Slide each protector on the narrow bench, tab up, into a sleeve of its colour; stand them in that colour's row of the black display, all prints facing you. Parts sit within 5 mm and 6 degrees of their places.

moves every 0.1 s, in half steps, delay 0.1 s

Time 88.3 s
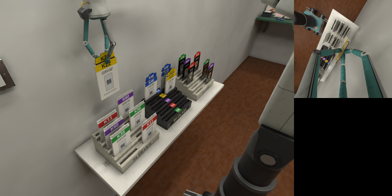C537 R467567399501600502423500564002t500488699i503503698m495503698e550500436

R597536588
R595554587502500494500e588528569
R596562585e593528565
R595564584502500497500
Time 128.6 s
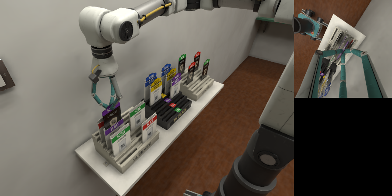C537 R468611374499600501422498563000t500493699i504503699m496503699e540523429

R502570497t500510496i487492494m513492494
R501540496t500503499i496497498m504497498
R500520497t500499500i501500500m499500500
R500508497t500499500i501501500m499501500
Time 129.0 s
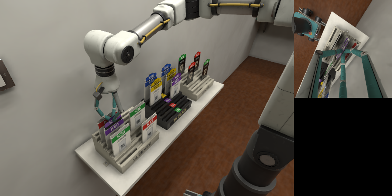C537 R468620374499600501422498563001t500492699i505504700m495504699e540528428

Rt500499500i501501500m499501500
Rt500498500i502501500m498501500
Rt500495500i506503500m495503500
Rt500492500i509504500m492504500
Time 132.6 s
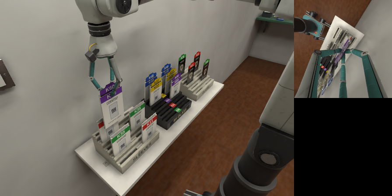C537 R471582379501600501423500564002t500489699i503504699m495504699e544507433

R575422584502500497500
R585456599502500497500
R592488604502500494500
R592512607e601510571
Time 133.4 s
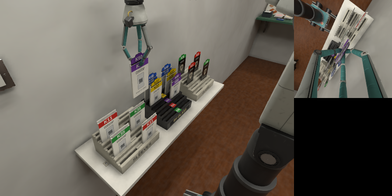C537 R497577410504600502423502564002t500489699i503504699m495504699e576505454

R585568594
R577580588502500497500
R568598576
R557612563
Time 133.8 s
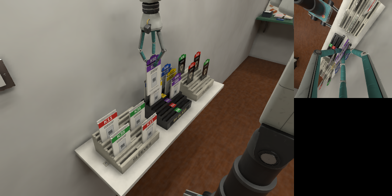C537 R510588425506600503423502564002t500489699i504504699m495504699e591512460

R545618547
R530616530i488487493m513490493e535556506
R518598516e520544503
R510576507
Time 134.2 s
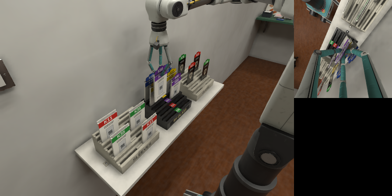C537 R517609434507600503423503564002t500489699i504504699m495504698e598522462

R504548501
hold
hold
hold
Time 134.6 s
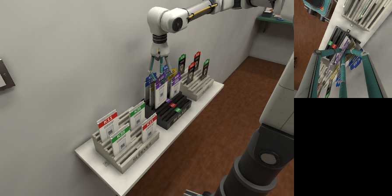C537 R518615434506600504423502564002t500489699i504504699m495504698e598524462

hold
hold
R500502497
R501506496t501515494i488487493m512490494
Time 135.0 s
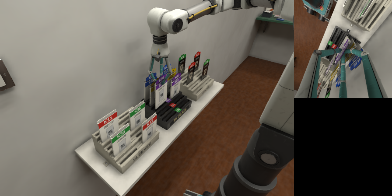C537 R518615434506600504423502564002t500489699i504504699m495504698e598525462

R501510496
R499510494
R498510496
R496510495
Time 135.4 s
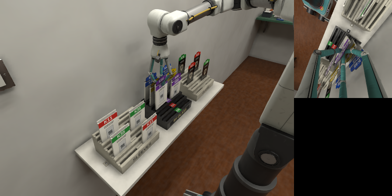C537 R518617434506600504423502564002t500489699i504503699m495504698e597526462

R496510492
R496510492
R498508493
R500510497
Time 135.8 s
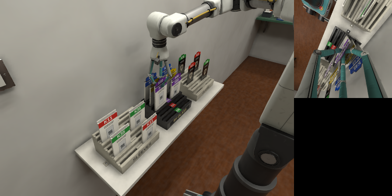C537 R517619433506600504423502564002t500489699i504503699m495504698e597527461

R501510498499500502500
R504510501t501515495i488486493m511491495
R506510502498500503500
R506510505498500503500
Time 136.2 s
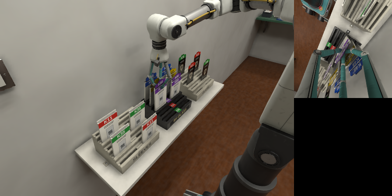C537 R517621434506600503423502564002t500489699i504503699m495504698e598528461

R505510504498500503500
R505508504496500502500
R505508504496500502500
R505510504496502502500
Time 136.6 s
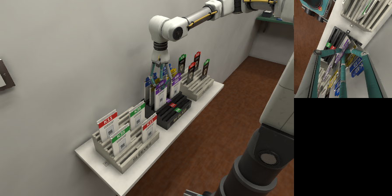C537 R518623435504600501423503564002t500489699i504503699m495504699e600529462

R506510502498500503500
R504510501498500503500
R506510499
R504512498500500503500
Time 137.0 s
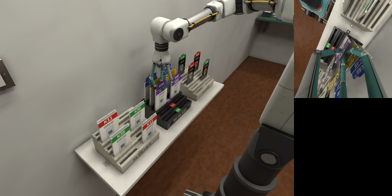C537 R519625435503600499423502564002t500489699i504503699m495504699e602530462

R504512498
R502512497500500503500t501515495i489488494m510491495
R502510497t500507498i495494497m505496498
Rt500499500i501500500m500500501
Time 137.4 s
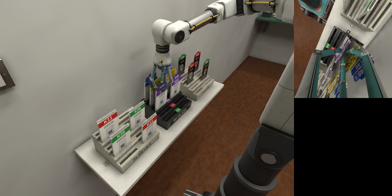C537 R519627435501600500423501564002t500489699i504503699m495504699e603531462

R502504497m499500500
Rt500499500i501501500m499501500
Rt500499500i502501500m498501500
Rt500497500i503501500m497501500
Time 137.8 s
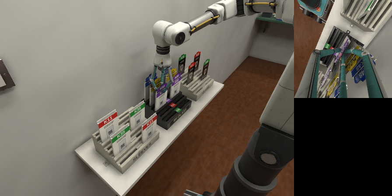C537 R519628435501600499423501564007t500486700i506505699m493505699e603532462

Rt500494500i508504500m493503500
Rt500496500i508503500
Rt500499500
R500494497t500502500m498501500
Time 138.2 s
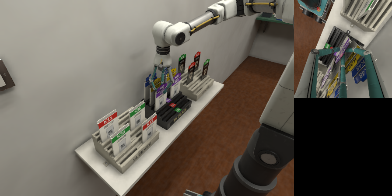C537 R519628435501600499423501564021t500481700i514508699m486508699e603532462

R500480497
R500458497e509474504
R501424498
R505396504
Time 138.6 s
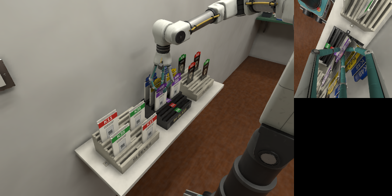C537 R519623435501600499423501564021t500483700i515508699m485509699e604529462

R526396529
R551412559
R575440587
R586460602497500498500e608476499
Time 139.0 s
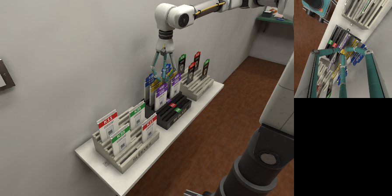C537 R525609443501600500423501564021t500483700i515508699m485509699e614522463

R591478609e605482494
R591488611
R593494613500500497500
R594498611500500497500
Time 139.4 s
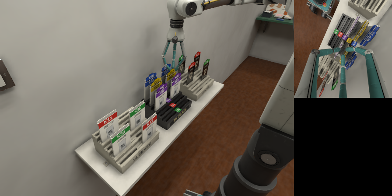C537 R540606461502600498423503564021t500483700i515508699m485509699e630520462

R594500611500502497500
R594502611500502497500
R593506613500500497500e556496485
R593510610
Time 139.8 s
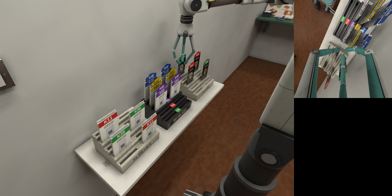C537 R553607477503600497424504564021t500483700i515508699m485509699e641520459

R584518601
R575526587501500498500
R555532564
R536532539
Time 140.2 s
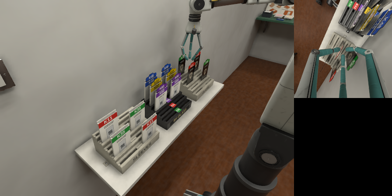C537 R566610494503600496423505564021t500483700i515508699m485509699e646521458

R517522518
R506512505
hold
hold
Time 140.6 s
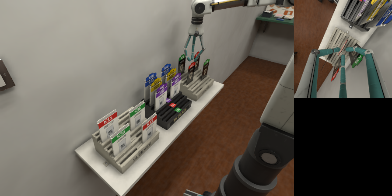C537 R570614498504600497423505564021t500483700i515508699m485509699e647521458

hold
hold
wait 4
R500512497
R499526494
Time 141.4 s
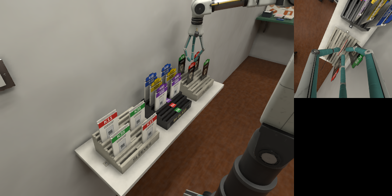C537 R569615498504600497423505564021t500483700i515508699m485509699e647522458

R501538496
R502536494t500503500i498499500m502499500
R502526494t500505500i496498500m504498500
R502514494t500505500
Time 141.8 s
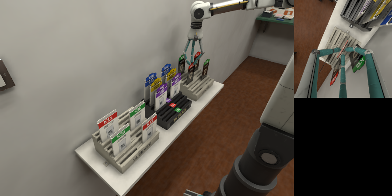C537 R570620497504600497423505564016t500486700i513507699m487508699e646523458

R505506494502500501500t500505500i496498500m504498500
R507500490503500502500t500505500i496498500m504498500
Rt500505500i496498500m504498500
R504496491503500502500t500505500i496498500m504497500
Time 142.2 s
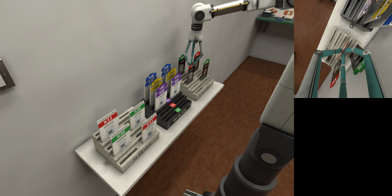C537 R570621497503600498423503564005t500492700i508505699m492505700e647523457

Rt500500499i496497500m504497500
Ri501500500m504497500
Rt500502499i500499499m501499499
Rt500509498i494496497m505496497
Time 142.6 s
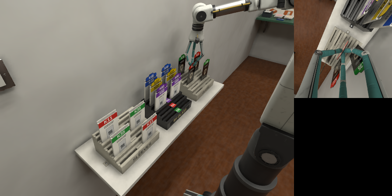C537 R570621497502600499423503564003t500492699i507505699m495504700e648523457

R501488498t500513496i486492495m511492495
R501474498t500515494i483489492m516489492
R501458498i485489493
R500448497
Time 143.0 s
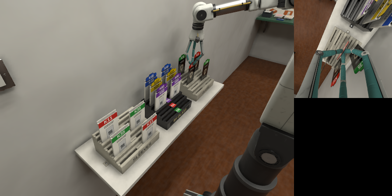C537 R571619497502600499423502564000t500494699i504504699m496504699e649523457

R498438496i486489493
R498426496m515489493
R498408493
R497386488e510474497
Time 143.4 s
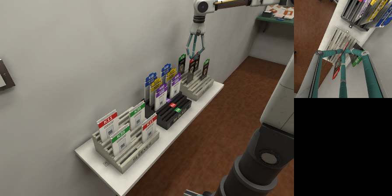C537 R570608497502600499423502564000t500494699i504504699m496504699e650521456

R491368478
R482358467
R472362451501500498500
R459372434i486488493m514488493
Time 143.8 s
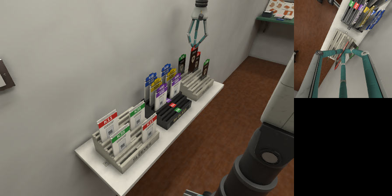C537 R568587493502600499423502564000t500494699i504504699m496504699e651516456

R448390416502500497500e474468508
R439412399502500497500
R432438384502500497500
R427464375502500497500
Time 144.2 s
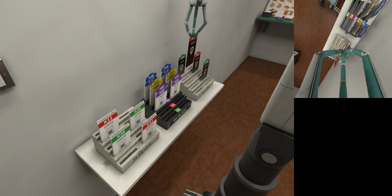C537 R559572478503600501423502564000t500494699i504503699m496503699e646511458

R422486371502500497500
R420500370504500498500
R422508368504500498500e425484516
R422512368t500514495i487487493e412484514
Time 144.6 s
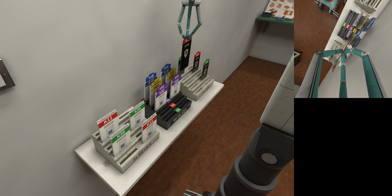C537 R546571458505600504424501564000t500494699i504503699m496503699e634509461

R422512368501500498500e402480511
R422514368501500498500
R422514368504500498500
R420514367m513488493
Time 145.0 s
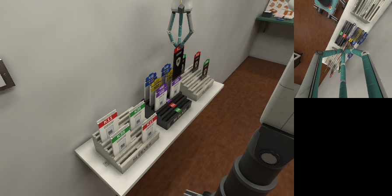C537 R534573438506600506424501565000t500493699i505503699m496503699e616505462

R420514367503500500500
R422512368e373488482
R422514368503500500500e369488474
R422514368e368490466
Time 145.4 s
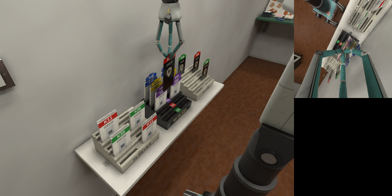C537 R521576417507599507424500565000t500493699i505503699m496503699e593503460

R422518368e367498457
R422522371e372504451
R427530377e383512449
R436536389e397518450
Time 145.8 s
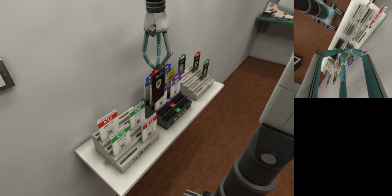C537 R507580395507599508424500565000t500493699i505503699m496503699e571503452

R451540413e421522458
R467540440
R482532467
R492518484
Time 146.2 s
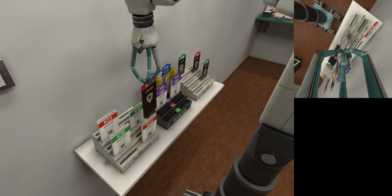C537 R502586386507599508424500565000t500493699i505503699m496503699e560506446

Ri488487493m512488493
R501502496
hold
hold
